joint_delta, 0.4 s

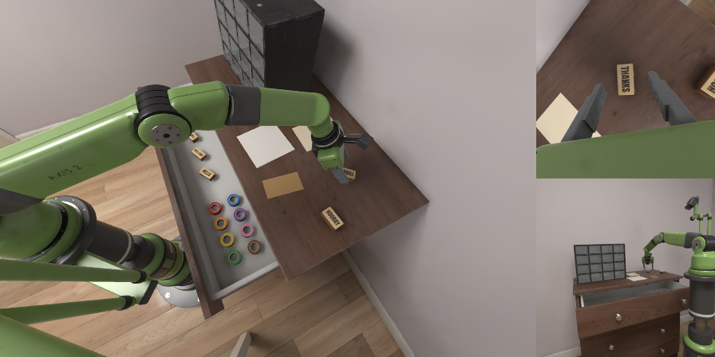R joints 49 74 38 -38 48 35, 402 -569 197, 9 -54 -84, -99 -16 0, 69. Camera 60 -460 698, 43 15 -89, 32 -95 0

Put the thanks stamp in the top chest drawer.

R504561414510522467494
